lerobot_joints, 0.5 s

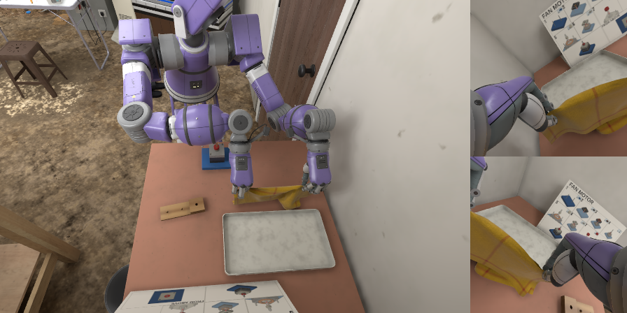R joints 115 8 -82 88 44 -95 85, 584 65 920, 3 -1 -100, 98 -18 3, 2, tips 14 36 123, 18 49 125, 4 56 123, -12 47 122. L joints 76 22 -4 94 25 -98 1, 629 266 927, 3 0 -100, -99 10 -3, 1, tips 17 -31 124, 23 -46 124, 5 -48 125, -13 -47 122. Torso joints 350. Base. Camera 914 -86 1564, -57 20 -80, 25 97 6
{"right_j1.pos": 115.1, "right_j2.pos": 7.6, "right_j3.pos": -81.9, "right_j4.pos": 87.8, "right_j5.pos": 43.9, "right_j6.pos": -95.3, "right_j7.pos": 85.4, "right_grip.pos": 2, "right_thumb_x.pos": 13.6, "right_thumb_y.pos": 35.8, "right_thumb_z.pos": 123.4, "right_index_x.pos": 18.4, "right_index_y.pos": 49.3, "right_index_z.pos": 125.1, "right_middle_x.pos": 4.1, "right_middle_y.pos": 56.0, "right_middle_z.pos": 123.3, "right_ring_x.pos": -12.4, "right_ring_y.pos": 47.3, "right_ring_z.pos": 121.6, "left_j1.pos": 76.4, "left_j2.pos": 21.6, "left_j3.pos": -3.6, "left_j4.pos": 94.1, "left_j5.pos": 25.5, "left_j6.pos": -97.9, "left_j7.pos": 1.1, "left_grip.pos": 1, "left_thumb_x.pos": 16.8, "left_thumb_y.pos": -30.9, "left_thumb_z.pos": 124.1, "left_index_x.pos": 22.7, "left_index_y.pos": -46.2, "left_index_z.pos": 124.4, "left_middle_x.pos": 4.7, "left_middle_y.pos": -47.6, "left_middle_z.pos": 125.4, "left_ring_x.pos": -12.7, "left_ring_y.pos": -46.6, "left_ring_z.pos": 121.6, "t1.pos": 350.3, "forward.pos": 0.0, "left.pos": 0.0, "turn_left.pos": 0.0}

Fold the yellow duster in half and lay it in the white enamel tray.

{"right_j1.pos": 113.6, "right_j2.pos": 5.6, "right_j3.pos": -84.3, "right_j4.pos": 73.3, "right_j5.pos": 36.6, "right_j6.pos": -82.9, "right_j7.pos": 79.6, "right_grip.pos": 0, "right_thumb_x.pos": 16.4, "right_thumb_y.pos": 50.7, "right_thumb_z.pos": 118.3, "right_index_x.pos": 19.3, "right_index_y.pos": 37.4, "right_index_z.pos": 120.5, "right_middle_x.pos": 4.1, "right_middle_y.pos": 56.0, "right_middle_z.pos": 123.3, "right_ring_x.pos": -12.4, "right_ring_y.pos": 47.2, "right_ring_z.pos": 121.6, "left_j1.pos": 81.4, "left_j2.pos": 17.1, "left_j3.pos": -6.9, "left_j4.pos": 76.0, "left_j5.pos": 21.7, "left_j6.pos": -79.0, "left_j7.pos": -2.5, "left_grip.pos": 0, "left_thumb_x.pos": 16.4, "left_thumb_y.pos": -47.8, "left_thumb_z.pos": 118.9, "left_index_x.pos": 19.9, "left_index_y.pos": -37.4, "left_index_z.pos": 120.4, "left_middle_x.pos": 4.9, "left_middle_y.pos": -41.6, "left_middle_z.pos": 122.1, "left_ring_x.pos": -12.6, "left_ring_y.pos": -46.7, "left_ring_z.pos": 121.3, "t1.pos": 350.0, "forward.pos": -0.2, "left.pos": -0.1, "turn_left.pos": 0.0}
